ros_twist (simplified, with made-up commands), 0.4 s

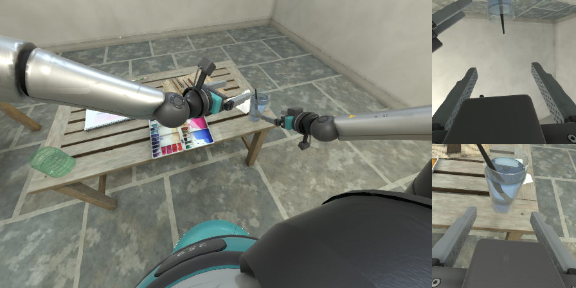R 422 -381 135, 83 -1 -55, -1 -100 0, 80. L 429 -198 287, 48 -82 -31, 86 51 0, 80. Camera 78 -23 566, 54 -18 -82, -32 -95 0

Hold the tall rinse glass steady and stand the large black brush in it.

right_twist: {linear: {x: -0.029, y: -0.001, z: 0.043}, angular: {x: -0.01, y: -0.02, z: 0.00}}
right_gripper: {position: 0.080}
left_twist: {linear: {x: -0.001, y: 0.001, z: 0.003}, angular: {x: 0.00, y: 0.00, z: 0.00}}
left_gripper: {position: 0.080}
